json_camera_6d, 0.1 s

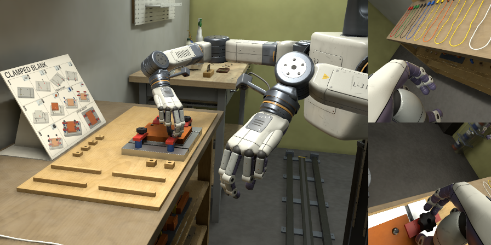R -35 26 1330, -1 97 25, 45 23 -86, 40, tips 15 19 124, 23 74 125, 7 74 125, -10 41 66, -22 40 60. L 103 114 769, -6 96 27, 73 -14 67, 32, tips 15 -23 124, 23 -70 126, 6 -70 125, -10 -40 66, -22 -39 59. Base. Camera 494, 3 -96 -29
{"right": {"position": [-0.035, 0.026, 1.330], "rotation": [0.893, -0.106, 0.438, 0.451, 0.232, -0.862], "gripper": 0.040, "thumb": [0.015, 0.019, 0.124], "index": [0.023, 0.074, 0.125], "middle": [0.007, 0.074, 0.125], "ring": [-0.010, 0.041, 0.066], "little": [-0.022, 0.040, 0.060]}, "left": {"position": [0.103, 0.114, 0.769], "rotation": [-0.684, -0.242, 0.688, 0.727, -0.142, 0.672], "gripper": 0.032, "thumb": [0.015, -0.023, 0.124], "index": [0.023, -0.070, 0.126], "middle": [0.006, -0.070, 0.125], "ring": [-0.010, -0.040, 0.066], "little": [-0.022, -0.039, 0.059]}, "base": [0.000, 0.000, 0.000]}

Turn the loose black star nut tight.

{"right": {"position": [-0.035, 0.027, 1.328], "rotation": [0.526, -0.230, 0.819, 0.850, 0.137, -0.508], "gripper": 0.039, "thumb": [0.015, 0.020, 0.124], "index": [0.023, 0.074, 0.125], "middle": [0.007, 0.074, 0.125], "ring": [-0.010, 0.041, 0.066], "little": [-0.022, 0.040, 0.060]}, "left": {"position": [0.103, 0.115, 0.769], "rotation": [-0.684, -0.243, 0.688, 0.727, -0.143, 0.672], "gripper": 0.032, "thumb": [0.015, -0.023, 0.124], "index": [0.023, -0.070, 0.126], "middle": [0.006, -0.070, 0.125], "ring": [-0.010, -0.040, 0.066], "little": [-0.021, -0.040, 0.059]}, "base": [0.000, 0.000, 0.000]}
